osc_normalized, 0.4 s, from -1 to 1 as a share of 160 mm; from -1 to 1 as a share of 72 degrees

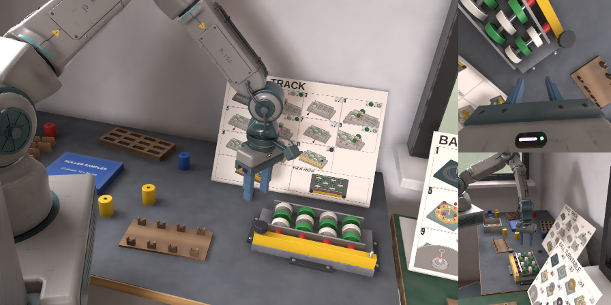R 251 -471 86, 0 0 -100, -56 83 0, 45. Base. Camera -526 -219 648, 85 -20 -50, -19 -98 7

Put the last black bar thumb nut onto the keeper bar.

[0.153, -0.019, 0.000, -0.001, 0.000, 0.432, 0.18, 0.000, 0.000, 0.000]
